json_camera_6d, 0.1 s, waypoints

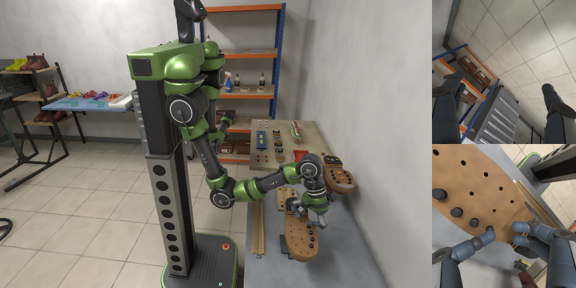R 328 285 861, -11 77 63, -60 -56 57, 24, tips 0 -21 129, 12 20 131, -12 20 130. L 49 -20 1737, 9 54 84, -78 56 -28, 126, tips 0 75 145, 12 -74 147, -12 -74 147. Base. Camera 1703, -3 -88 -48
{"right": {"position": [0.328, 0.285, 0.861], "rotation": [-0.790, 0.318, -0.525, -0.604, -0.557, 0.571], "gripper": 0.024, "thumb": [0.000, -0.021, 0.129], "index": [0.012, 0.020, 0.131], "middle": [-0.012, 0.020, 0.130]}, "left": {"position": [0.049, -0.020, 1.737], "rotation": [0.622, 0.627, -0.470, -0.778, 0.563, -0.279], "gripper": 0.126, "thumb": [0.000, 0.075, 0.145], "index": [0.012, -0.074, 0.147], "middle": [-0.012, -0.074, 0.147]}, "base": [0.000, 0.000, 0.000]}

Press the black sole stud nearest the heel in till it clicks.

{"right": {"position": [0.328, 0.290, 0.863], "rotation": [-0.790, 0.317, -0.525, -0.603, -0.561, 0.567], "gripper": 0.024, "thumb": [0.000, -0.021, 0.129], "index": [0.012, 0.020, 0.131], "middle": [-0.012, 0.020, 0.130]}, "left": {"position": [0.049, -0.020, 1.738], "rotation": [0.622, 0.626, -0.470, -0.778, 0.563, -0.279], "gripper": 0.126, "thumb": [0.000, 0.075, 0.145], "index": [0.012, -0.074, 0.147], "middle": [-0.012, -0.074, 0.147]}, "base": [0.000, 0.000, 0.000]}
